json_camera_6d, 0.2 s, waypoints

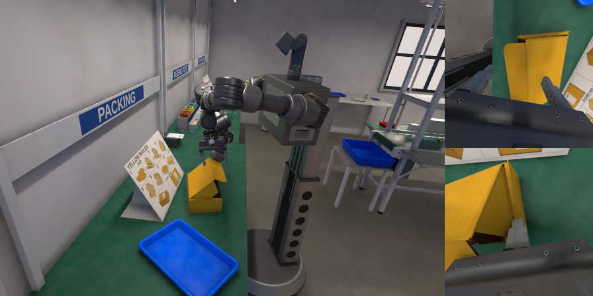R -71 124 1348, -41 90 16, -22 -26 94, 0. L -33 67 1138, 13 91 39, -98 6 18, 94. Base. Camera 774, 8 -90 -42
{"right": {"position": [-0.071, 0.124, 1.348], "rotation": [-0.888, -0.348, -0.301, -0.215, -0.263, 0.940], "gripper": 0.000}, "left": {"position": [-0.033, 0.067, 1.138], "rotation": [-0.142, 0.407, -0.902, -0.981, 0.063, 0.183], "gripper": 0.094}, "base": [0.000, 0.000, 0.000]}

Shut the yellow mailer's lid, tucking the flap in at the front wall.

{"right": {"position": [-0.072, 0.134, 1.354], "rotation": [-0.894, -0.332, -0.302, -0.214, -0.276, 0.937], "gripper": 0.000}, "left": {"position": [-0.047, 0.070, 1.173], "rotation": [0.084, 0.428, -0.900, -0.968, 0.251, 0.029], "gripper": 0.099}, "base": [0.000, 0.000, 0.000]}
